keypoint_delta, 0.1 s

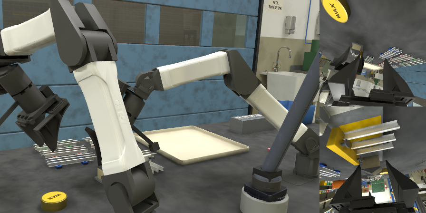R -114 336 812, -44 81 -39, 67 0 -74, 68. L -268 264 777, 47 81 36, -70 9 71, 64. Camera 366, 1 20 98, 100 -5 0

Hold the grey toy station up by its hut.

R497505498523501476478501525 L500500500497500503503500497
